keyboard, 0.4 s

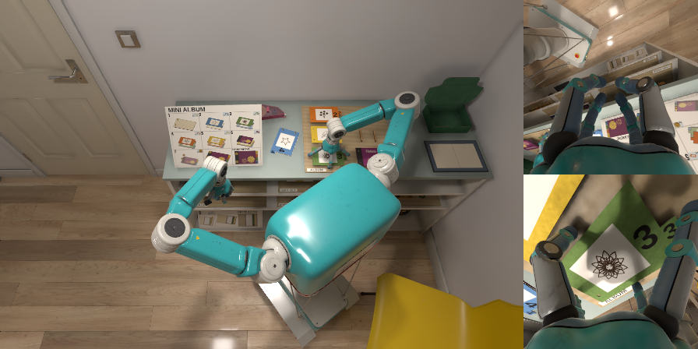R 310 1305 877, 1 100 1, -2 1 -100, 110, tips 0 -62 123, 96 0 109, 0 61 123, -92 0 113. L -166 1165 590, 1 100 -1, -93 0 -36, 22, tips 0 18 123, 18 0 123, 0 -18 123, -18 0 123. Base. Camera 1327, -1 86 51, 100 1 0

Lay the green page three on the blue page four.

R> x9 thumb 0 6 1 middle 0 -6 1 ring -1 0 -1
